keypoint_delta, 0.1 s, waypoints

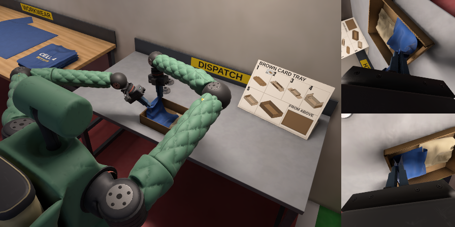R -42 944 1252, 10 98 -19, 81 -19 -56, 7. L -104 946 1160, 71 70 -6, -68 71 18, 3. Base. Camera 1054, 1 65 76, 100 -2 0

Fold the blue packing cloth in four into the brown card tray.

R487496511502500497495502502 L491494512498500494492507494 B500500500
